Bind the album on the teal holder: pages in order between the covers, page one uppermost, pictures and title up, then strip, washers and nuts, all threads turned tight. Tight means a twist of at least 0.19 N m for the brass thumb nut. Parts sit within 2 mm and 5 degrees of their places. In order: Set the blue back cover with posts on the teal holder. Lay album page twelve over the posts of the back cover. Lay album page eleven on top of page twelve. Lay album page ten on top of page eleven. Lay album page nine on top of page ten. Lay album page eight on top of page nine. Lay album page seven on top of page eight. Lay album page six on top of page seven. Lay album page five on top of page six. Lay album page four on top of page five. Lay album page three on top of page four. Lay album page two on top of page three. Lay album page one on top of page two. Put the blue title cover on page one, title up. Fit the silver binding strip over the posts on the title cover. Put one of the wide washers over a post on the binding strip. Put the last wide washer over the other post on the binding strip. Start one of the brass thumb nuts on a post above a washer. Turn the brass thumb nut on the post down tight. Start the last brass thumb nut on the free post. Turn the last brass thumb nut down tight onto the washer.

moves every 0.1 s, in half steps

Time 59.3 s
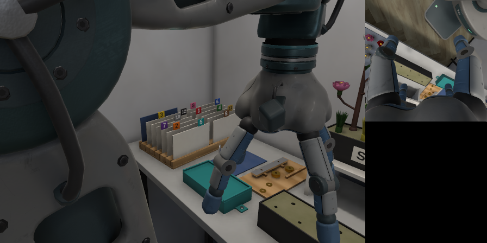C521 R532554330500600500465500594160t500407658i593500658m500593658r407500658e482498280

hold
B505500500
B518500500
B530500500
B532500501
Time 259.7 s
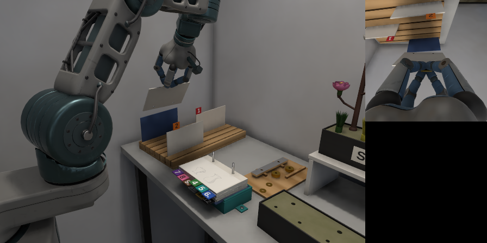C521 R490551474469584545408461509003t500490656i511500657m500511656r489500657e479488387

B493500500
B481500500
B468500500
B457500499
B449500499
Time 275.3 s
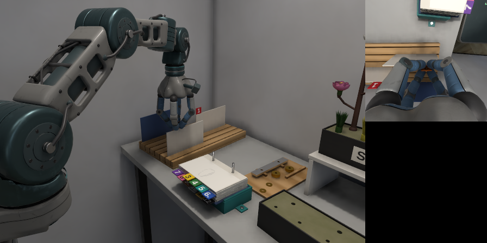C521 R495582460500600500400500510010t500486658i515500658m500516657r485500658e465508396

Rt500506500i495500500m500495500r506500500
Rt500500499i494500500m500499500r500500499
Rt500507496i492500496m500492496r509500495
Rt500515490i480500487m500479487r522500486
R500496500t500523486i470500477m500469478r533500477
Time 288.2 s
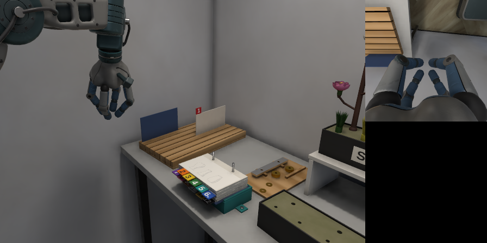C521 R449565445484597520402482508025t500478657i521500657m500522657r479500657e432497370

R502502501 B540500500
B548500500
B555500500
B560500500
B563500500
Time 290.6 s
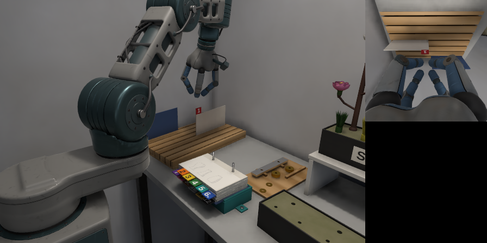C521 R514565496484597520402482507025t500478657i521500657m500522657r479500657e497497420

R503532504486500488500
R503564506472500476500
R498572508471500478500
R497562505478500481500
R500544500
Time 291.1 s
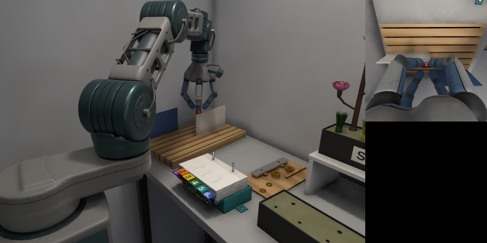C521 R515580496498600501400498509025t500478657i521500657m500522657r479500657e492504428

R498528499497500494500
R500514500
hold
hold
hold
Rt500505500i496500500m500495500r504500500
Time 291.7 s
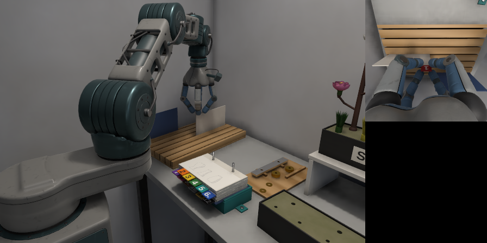C521 R515583496500600500400500509025t500478657i521500657m500522657r479500657e490505429

hold
Rt500505500m500495500r504500500
Rt500505500i496500500m500495500r504500500
Rt500505500i496500500m500495500r504500500
Rt500505500i496500500m500495500r504500500
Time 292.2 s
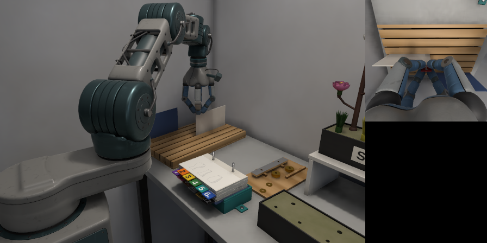C521 R515583496500600500400500509010t500486658i516500657m500515658r484500657e490505429

Rt500501500i496500500m500495500r504500500
Ri496500500m500500499r499500500
Rt500505497i495500497m500493496r506500497
Rt500514492i483500489m500480488r519500489
Rt500522487i472500480m500469479r530500480
Rt500523486i469500478m500466476r532500477
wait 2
R500498500i471500479
hold
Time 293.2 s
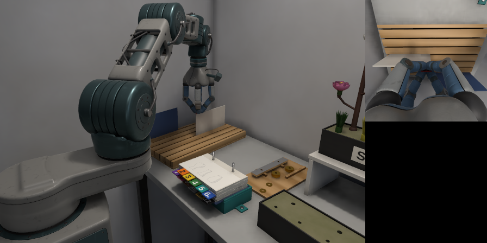C521 R515583496500600500400500509003t500489656i511500656m500511657r489500656e490505429

hold
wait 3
R500496500
R501478498
R502458496501500503500
R511448488512500511500
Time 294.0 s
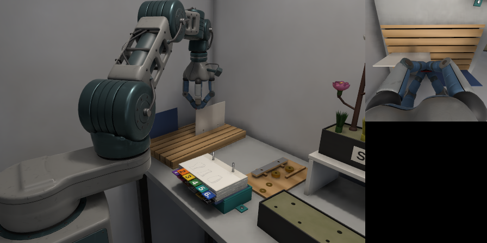C521 R515577496499600502400498509003t500489656i511500656m500511657r489500656e490504429

R521448477524500520500
R527442462534506525500
R523436458538510530500
R518428453538516530500
R517426452537522529500
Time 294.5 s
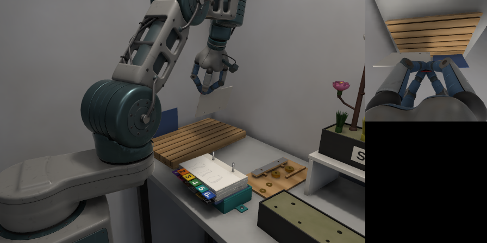C521 R521560487480592533405474514003t500490656i511500656m500511657r489500656e501493409

R513436459531520523500
R507454470522514519500
R503476486512506511500
hold
hold
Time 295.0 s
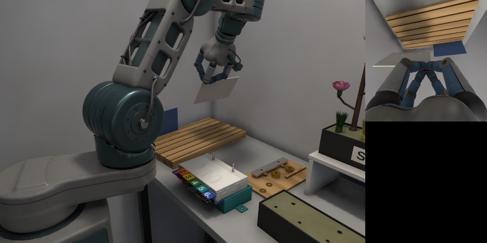C521 R522551483474584548409462518003t500489656i511500656m500511657r489500656e503489397

hold
B498500500
R501500498 B490500500
B480500499
B469500499
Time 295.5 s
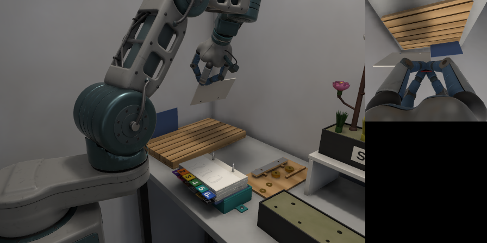C521 R517551479473584547409461518003t500490656i511500656m500511657r489500656e500489394

B460500499
B452500499
B445500498
B440500498
B437500498
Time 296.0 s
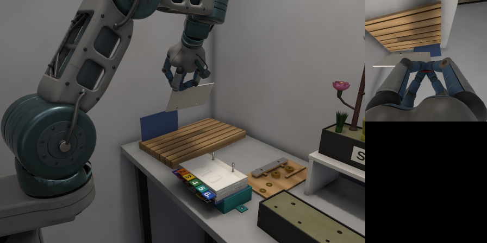C521 R494551460474584548410461518003t500489656i511500656m500511657r489500656e478489377

B435500498
B434500498
B435500498
B439500498
B445500498
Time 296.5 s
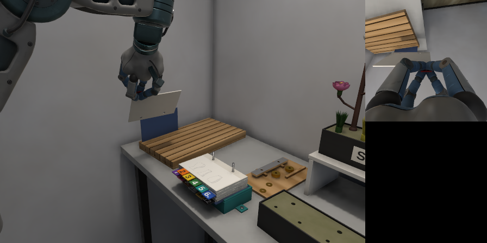C521 R467551438474584548410462519003t500490656i511500656m500511657r489500656e450489355

B451500499
B459500499
B468500499
B478500499
B488500500
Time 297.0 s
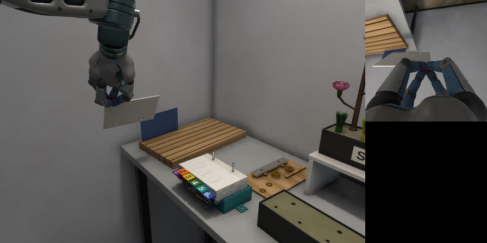C521 R453551427475584548410462519003t500489656i511500656m500511657r489500656e434489342

hold
hold
hold
hold
R518510496510520499500
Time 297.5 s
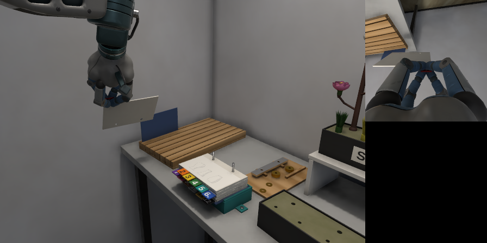C521 R453551427475583549410461520003t500490656i511500656m500511657r489500656e433489341

R540522490521540495500
R549526481524550493500
R551526482524552493500
R551530486523552492500
R551528485523552492500
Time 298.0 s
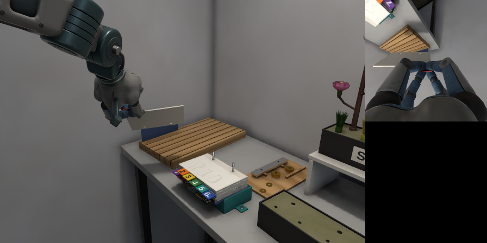C521 R466559424506571570424458549003t500490656i511500656m500511657r489500656e425482329

R549528485524550493500
R548528487524550493500
R551528486523552494500
R551528486523552494500
R550528488523552492500t500520487i471499479r531499477
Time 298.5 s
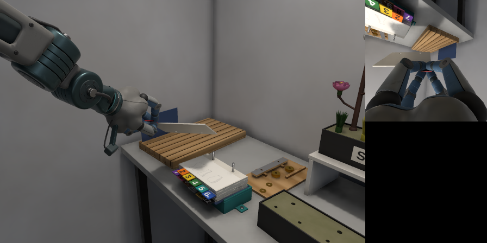C521 R481566421543554572449448569003t500489656i511500656m500511657r489500656e421481331

R547528489523550492500
R543528492523548492500
R542528493523546492500
R538530493523542492500
R531534494521538491500
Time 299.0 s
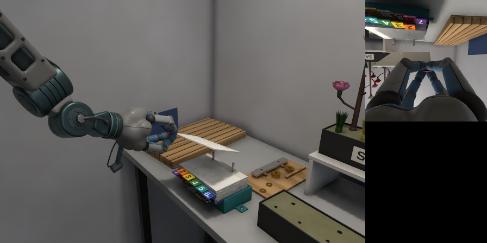C521 R493573418573537558475436572003t500489656i511500656m500511657r489500656e420486353

R519538494518526487500
R508538498515514485500
R501530498508506489500
R499520497504502493500
R499510497
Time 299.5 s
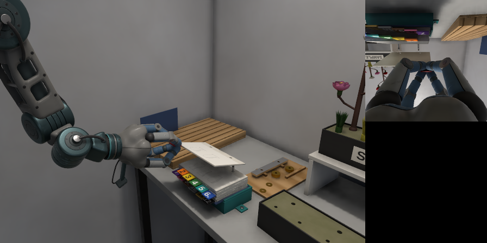C521 R494581417580525554475432569003t500489656i511500656m500511657r489500656e421499374

Ri471499479r531499477
Ri471499479r531499477
Ri471499479r531499477
Ri471499479r531499477
Ri471499479r531499477
Ri471499479r531499477
Ri471499479r531499477
Ri471499479r531499477
R504502500501500498500i471499479r531499477
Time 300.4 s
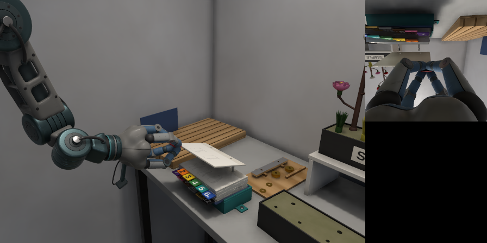C521 R495581417580525554475431569003t500489656i511500656m500511657r489500656e421500375

R508504498i471499479r531499477
R508508498i471499479r531499477
R506508497i471499479r531499477
R504508497501500498500i471499479r531499477
R500508500i471498479r531499477
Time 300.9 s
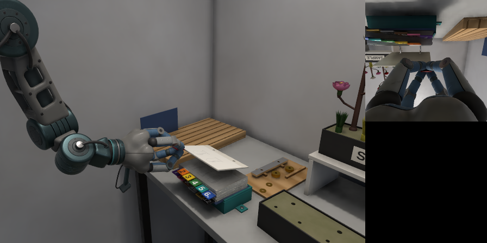C521 R496583417581524554475431568003t500489656i511500656m500511657r489500656e423503376

R498508504i471498479r531498477
R499508502i471498479r531498477
R500510500i471498479r531498477
R501510498i471498479r531498477
R502510496i471498479r531498477
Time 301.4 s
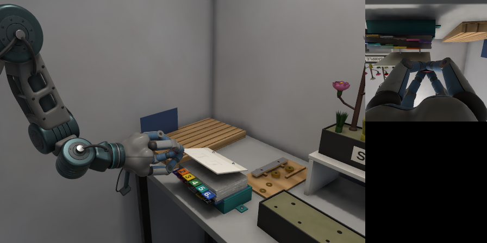C521 R496586417581523554474431568003t500489656i511500656m500511657r489500656e424506378

R502508496i471498479r531498477
R500508500t500520488i471498479r531498477
R499506502i471498479r531498477
R500508500i471498478m499468476r531498476
R500508500i471498478m499468476r531498476
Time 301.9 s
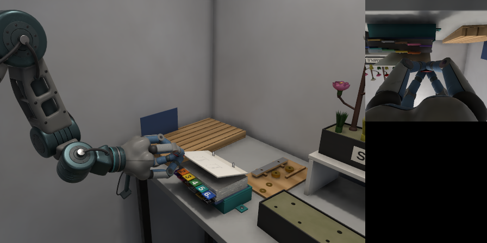C521 R496588417581524554475431568003t500489656i511500656m500511657r489500656e425508380

R500506500i471498479r531498477
Ri471498479r531498477
R500502500i471498479r531498477
Ri471498479r531498477
R500500500i471498479r531498477
Ri471498479r531498477
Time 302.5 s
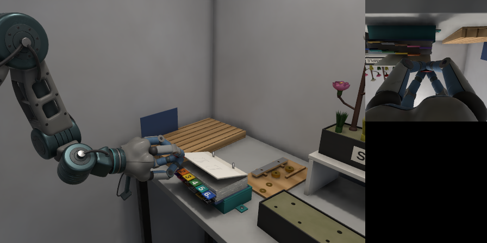C521 R496589417581523554475431568003t500489656i511500656m500511657r489500656e425509380

Ri471498479r531498477
Ri471498479r531498477
Ri471498479r531498477
R501500498i471498479r531498477
Ri471498479r531498477
Ri471498479r531498477
Ri471498479r531498477
Rt500515491i477498485m499475483r524498483
R499500502t500505497i492499495m500491495r509499495
Rt500499500i501500500m500501500r499500500
R499502502t500497500i503500500m500503500r497500500
R498500499t500495500i505500500m500505500r495500500
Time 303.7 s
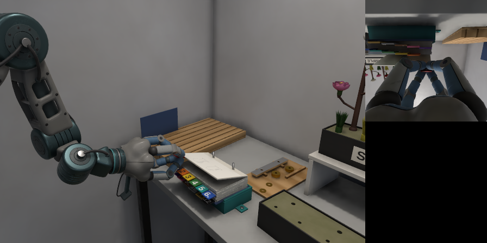C521 R496589417581524554475431568007t500487657i513500656m500513657r486500657e425509381

R488500493t500491500i509500500m500509499r492500500
R478500486t500491501i510500501m500509500r491500501
R468500480t500495501i506500501m500505500r495500501
R460498481497496501500i501500501r499500501
R456492497490486501500
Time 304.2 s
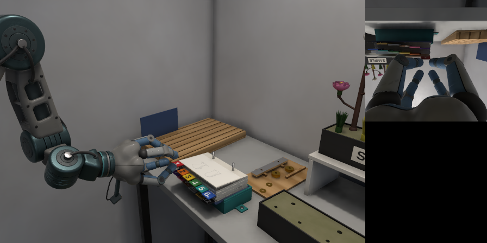C521 R489589413580524555474432568025t500478658i523500657m500522657r478500657e422509383

R458486514483478502500t500501500
R458484518478474502500
R453484520475470505500
R442482528469464506500
R432480534467456507500
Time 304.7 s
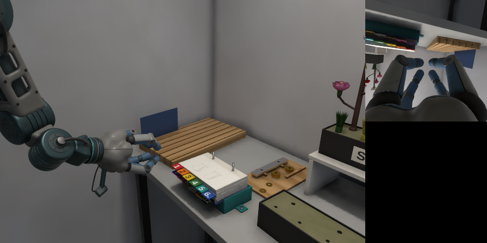C521 R477585419565539566459446573024t500479658i521500657m500522657r479500658e418493364

R422476544464448508500
R415470552459444508500
R411466554457442508500
R411466554457440508500
R414468554457442508500
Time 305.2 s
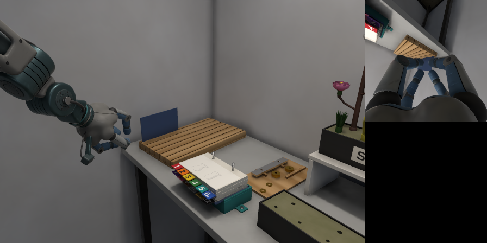C521 R454579431528567568428468562024t500479658i521500657m500522657r479500658e416483341

R415468552458442507500
R414468554458442507500
R416470555458444507500
R419470554458446507500
R419472554458446507500
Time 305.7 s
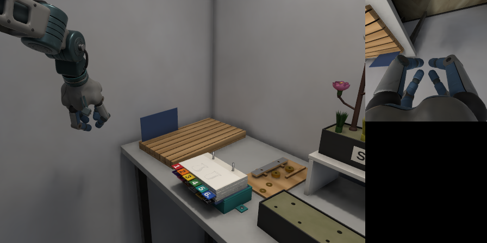C521 R431571445494590542406481529024t500479658i521500657m500522657r479500658e414486354

R432478545465454506500
R451484532475466505500
R474490515487482502500
R493498505495494502500
R500500500
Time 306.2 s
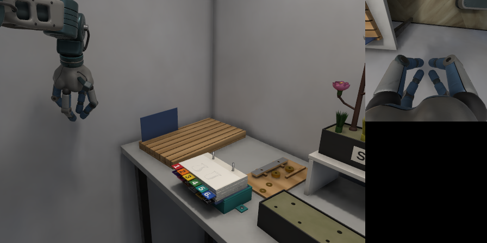C521 R419568451483596520402481507024t500479658i521500657m500522657r479500658e414494370

hold
R497500501
B505500500
B514500500
B525500500
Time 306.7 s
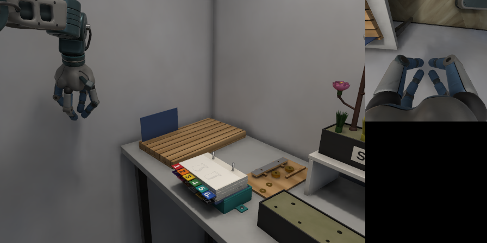C521 R421568453483596521402481507024t500479658i521500657m500522657r479500658e416494372

R504502500500500500500 B535500500
B544500500
B552500500
B558500501
B562500501
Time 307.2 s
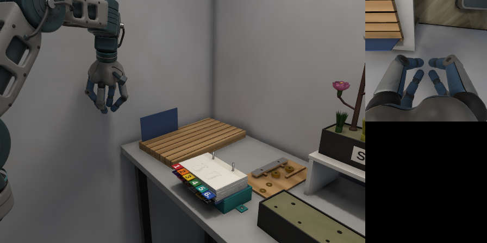C521 R442568468483596521402481507024t500479658i521500657m500522657r479500658e436494387

B565500501
B565500501
B564500501
B561500500
B557500500
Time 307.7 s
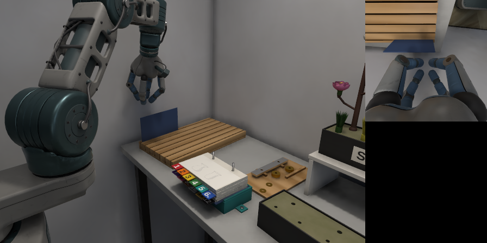C521 R470568490483596520402481507024t500479658i521500657m500522657r479500658e465494409

B550500500
B542500501
B532500501
B522500500
B512500500
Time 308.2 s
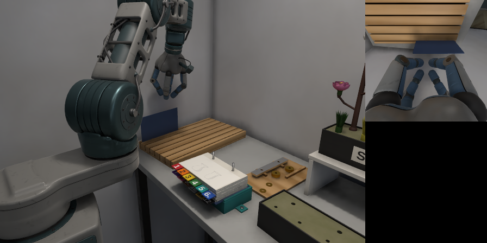C521 R487568502483596520402481507024t500479658i521500657m500522657r479500658e481494422

hold
hold
hold
hold
hold
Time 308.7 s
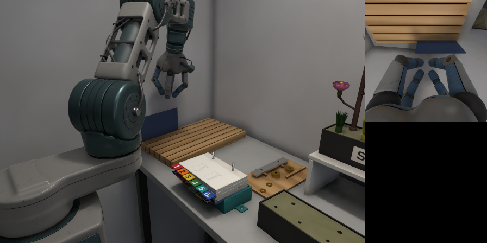C521 R488568503483596520402481507024t500479658i521500657m500522657r479500658e482494422

hold
hold
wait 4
R501532503484500487500
R503564504472500476500
R496574507472500476500
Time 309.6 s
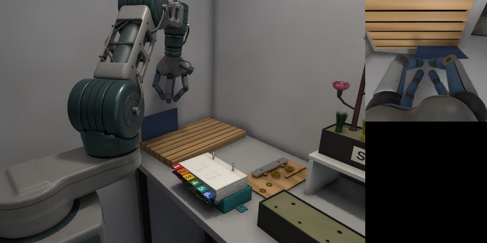C521 R488575503491599511401490509024t500479658i521500657m500522657r479500658e479497427

R499562502478502481500
R501544498488502489500
R499530502
R497516501
hold
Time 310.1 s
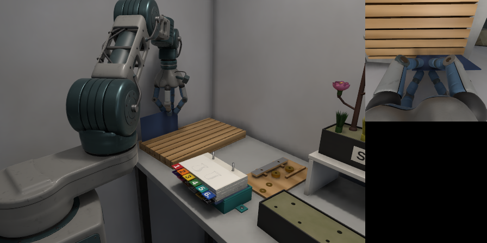C521 R488586503499600500400499510024t500479658i521500657m500522657r479500658e474502434

hold
hold
Rt500505500i495500500m500496501r505500500
hold
Rt500505500m500496500r506500500
Rt500505500i495500500m500495500r506500500
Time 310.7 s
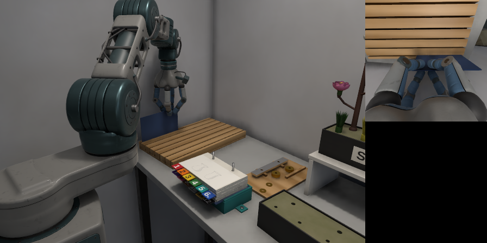C521 R488586503500600501400499510016t500483658i517500657m500519658r483500658e474502434

Rt500505500i495500500m500494500r506500500
Rt500505500i495500500r506500500
Rt500500499i495500500m500495500r501500500
Rt500505497i494500497m500494497r508500496
Rt500514492i481500488m500481488r521500487
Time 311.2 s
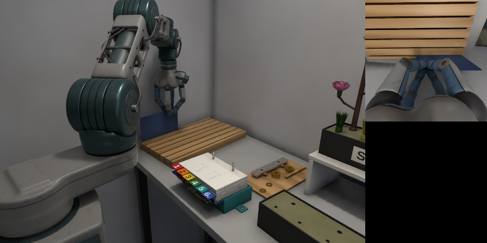C521 R488586503500600501400499510007t500487657i513500658m500513658r487500658e474502434

Rt500522487i470500479m500470479r533500477
Rt500523486i467500476m500468476r535500474
Rt500522486i469500477
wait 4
R500498500
hold
R501488498
R501470498
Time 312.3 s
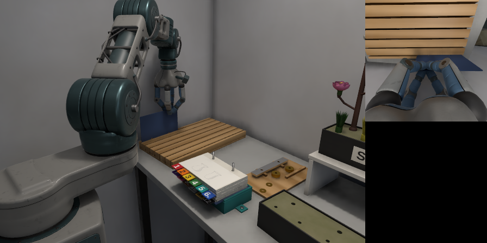C521 R488585503500600501400499510003t500489656i511500657m500511656r489500657e474502434

R505456496505500503500
R511450488516500513500
R521448477525500520500
R529442468532500529500
R528432465537500533500
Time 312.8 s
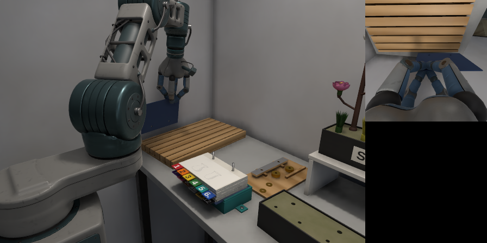C521 R492571500487598517401486508003t500489656i511500657m500511656r489500657e482494421

R529420463538500534500
R525424466534500530500
R520438472526500523500
R511462483516500517500
R504484493
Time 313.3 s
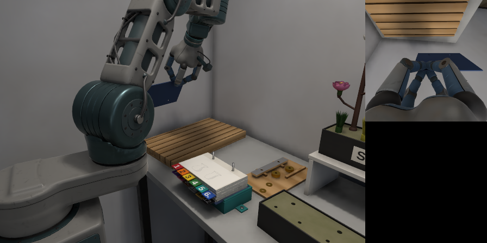C521 R497554493467585542407463502003t500489656i511500657m500511656r489500657e493489405

R501498498503500504500
hold
hold
B498500500
Rt500521487i469499477m499470478 B490500500
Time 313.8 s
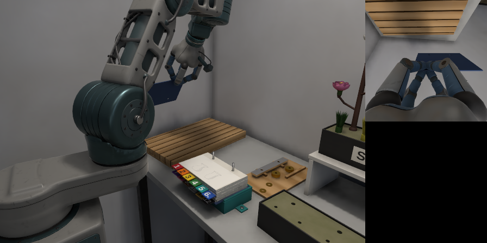C521 R497554492466584543408461502003t500489656i511500657m500511656r489500657e493489404

B479500500
B467500500
B458500500
B450500499
B444500499
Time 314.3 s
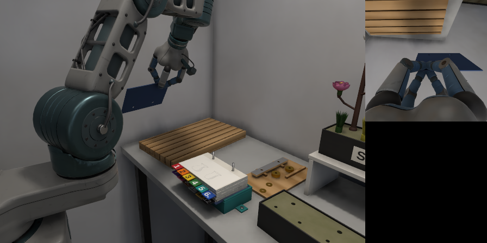C521 R481554481466584543408461502003t500489656i511500657m500511656r489500657e478489393

B439500499
Ri469499476m499470478r534499474 B436500499
B435500499
B436500499
Ri469499477m499470478r534499474 B440500499
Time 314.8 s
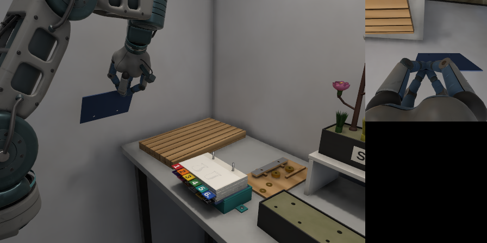C521 R453554459466584543408462502003t500489656i511500656m500511656r489500657e450489371

Ri469499477m499470478r534499474 B445500499
Ri469499477m499470478r534499474 B451500499
Ri469499477m499470478r534499474 B459500500
Ri469499477m499470478r534499474 B470500500
Ri469499477m499470478r534499474 B480500500
